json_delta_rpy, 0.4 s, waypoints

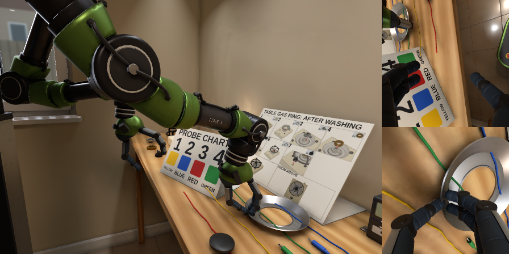R 581 58 20, 35 -5 -94, 93 -12 35, 0, tips 0 -9 145, 12 8 146, -12 8 146. L 297 162 136, 56 -15 -82, -83 -5 -56, 77, tips 0 48 146, 12 -47 147, -12 -47 147. Base. Camera 384 -463 359, 6 98 -19, 100 -6 1

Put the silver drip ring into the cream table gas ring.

{"right": {"position": {"x": -0.5, "y": -0.4, "z": 14.3}, "rotation": {"roll": -1.1, "pitch": -7.8, "yaw": 0.0}, "thumb": {"thumb_x": 0.0, "thumb_y": 35.1, "thumb_z": -25.7}, "index": {"index_x": 0.0, "index_y": -28.9, "index_z": -16.8}, "middle": {"middle_x": 0.0, "middle_y": -27.6, "middle_z": -16.8}}, "left": {"position": {"x": 0.4, "y": 0.0, "z": 0.0}, "grip": 0.62, "thumb": {"thumb_x": 0.0, "thumb_y": 0.4, "thumb_z": 0.6}, "index": {"index_x": 0.0, "index_y": -0.7, "index_z": 0.2}, "middle": {"middle_x": 0.0, "middle_y": -0.7, "middle_z": 0.2}}}
